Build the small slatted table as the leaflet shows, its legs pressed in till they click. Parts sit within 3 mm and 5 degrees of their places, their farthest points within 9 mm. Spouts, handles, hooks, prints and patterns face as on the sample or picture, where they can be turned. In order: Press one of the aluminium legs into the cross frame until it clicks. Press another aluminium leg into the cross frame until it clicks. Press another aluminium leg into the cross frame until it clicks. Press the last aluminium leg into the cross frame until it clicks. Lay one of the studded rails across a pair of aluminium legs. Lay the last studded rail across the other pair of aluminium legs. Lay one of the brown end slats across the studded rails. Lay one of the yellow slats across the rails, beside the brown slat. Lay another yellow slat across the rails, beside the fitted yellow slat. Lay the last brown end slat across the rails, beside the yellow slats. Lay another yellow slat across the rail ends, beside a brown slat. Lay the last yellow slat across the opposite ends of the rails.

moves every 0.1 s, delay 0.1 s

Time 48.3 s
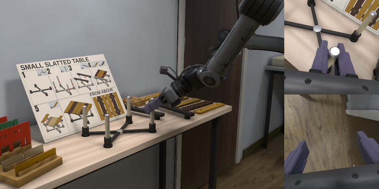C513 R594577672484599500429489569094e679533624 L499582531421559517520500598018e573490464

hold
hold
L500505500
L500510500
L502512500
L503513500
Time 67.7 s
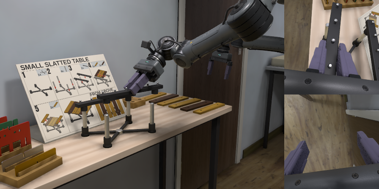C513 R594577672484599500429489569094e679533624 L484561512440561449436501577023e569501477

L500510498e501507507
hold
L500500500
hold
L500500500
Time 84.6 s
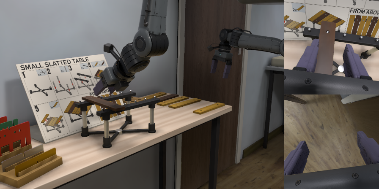C513 R598577682485599505455489589094e663532609 L463559518448560561577501564048e510445477

L530487540500515500500
L533493544501517500500
L534497544501517500500
L534500544500517500500
L534502544500517500500
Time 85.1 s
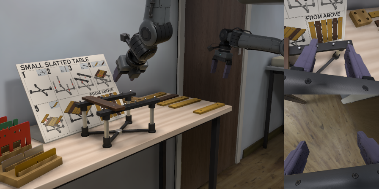C513 R598577682485599505455489589094e663532609 L479553541467559574592501540053e512439475

L534505544500517499500
L534507543500517499500
L534509543500516500500
L533511542500516500500
L533513542500516500500
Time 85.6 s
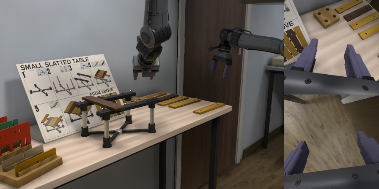C513 R598577682485599505455489589094e663532609 L498557565492559580600501509053e508445479

L532514541500516500500
L532516540500516499500
L532517539500516499500
L533518539500516500500
L532518539500516500500
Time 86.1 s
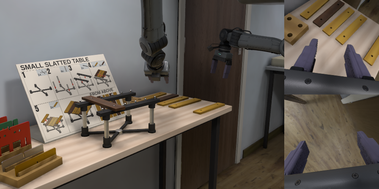C513 R598577682485599505455489589094e663532609 L515566588517559579598500478053e502460488

L532518539500517500500e489532533
L532519538499517500500e489530539
L532520537499517500500
L532520536500517500500
L530520534500516500500
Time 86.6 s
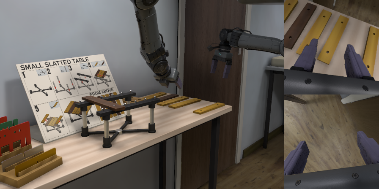C513 R598577682485599505455489589094e663532609 L533577609542559569585500448053e496478507

L526519531500514500500
L523518527500512500500
L521518523499510500500
L516516517499507500500
L510513511500503500500
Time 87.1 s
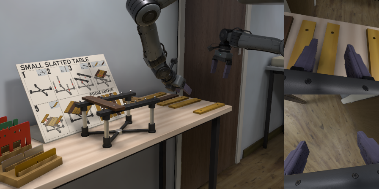C513 R598577682485599505455489589094e663532609 L546587625557559557571500429053e496491529

L505507504500501500500
hold
L499500500
hold
hold
hold
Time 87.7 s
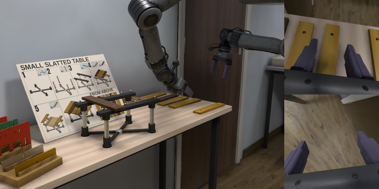C513 R598577682485599505455489589094e663532609 L548590627558559556569500428053e498494534

L500504500
L500509500
L500514500
L500516500500501500460
L501514499500501500460
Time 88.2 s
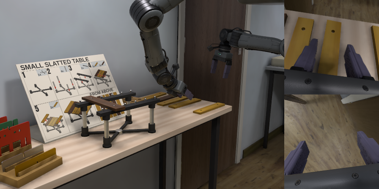C513 R598577682485599505455489589094e663532609 L548594627558559556569500428053e499496536

L500511499500500501460
L500506500500500501460
L500502500500500500490
L500502500500500500490
L500502500500499500490
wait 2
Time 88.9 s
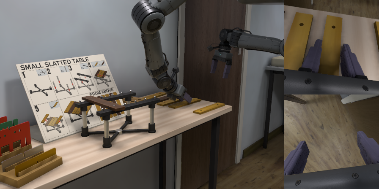C513 R598577682485599505455489589094e663532609 L548597627559558556569500428038e501498537

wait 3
L500494499
L498484498
L492472491500495501500
L484465482500491500500
L478466472500487499500
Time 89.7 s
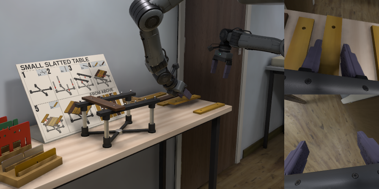C513 R599577682485599505455489589094e663532609 L547591625556559558572501430038e498494532

L473469467500484499500
L471471465501482500500
L470474463501482500500
L469476462501482500500
L468477462500482500500
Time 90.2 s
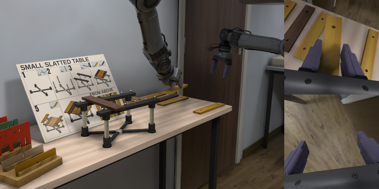C513 R598577682485599505455489589094e663532609 L532574607536559572589501455038e497478504

L468477461500482499500
L468478460501482500500
L468480460501482500500
L467481460500483500500
L467482459500483500500
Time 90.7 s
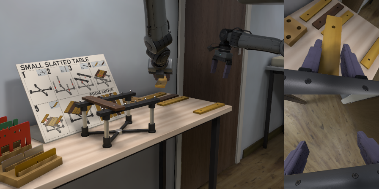C513 R598577682485599505455489589094e663532609 L515561585510559580599500488038e503458486

L467483458501483500500
L467485457501483500500e514474485
L466488457500483500500
L465491457500483500500
L465494455500482500500
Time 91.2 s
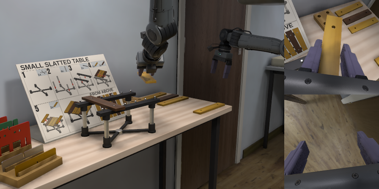C513 R598577682485599505455489589094e663533609 L497552561483558579598500520038e510441477

L465497455500481500500
L465500455500481501500
L467505456500482501500
L469509459500483500500
L473514465500485500500
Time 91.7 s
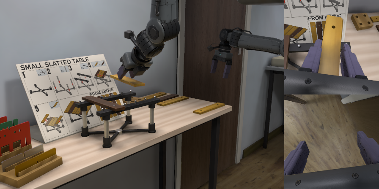C513 R598577682485599505455489589094e663533609 L478551536457558569585500552038e512437476

L479518472500489500500
L488520483500493500500
L494518492
L498511498
L500504500500499500500
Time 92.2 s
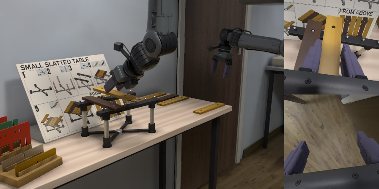C513 R598577682485599505455489589094e663533609 L468560523446558561575500567038e509446478

hold
hold
L500504500499501500500
L499509499499501501510
L500510500
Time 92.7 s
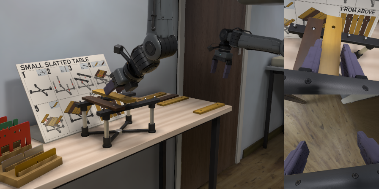C513 R598577682485599505455489589094e663533609 L468562523446558560574500567038e508447478

L501509500
L500506500
hold
L500500500
hold
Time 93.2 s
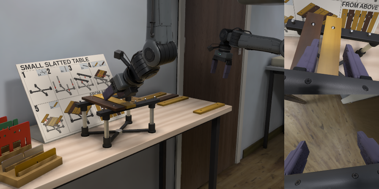C513 R598577682485599505455489589094e663533609 L468566523445558560574501567048e507452480

hold
hold
L500492500
L502483502
L511476509500504500500
L521473518500509499505e513472489
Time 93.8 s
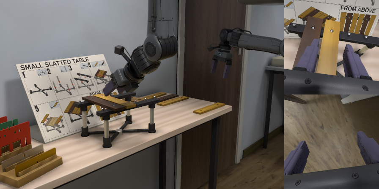C513 R598577682485599505455489589094e663533609 L469562523445558560574501567048e508448479

L532479526499513499500
L540487532500517500500
L544494535500518500500
L544497535500518500500
L545501535500518499500
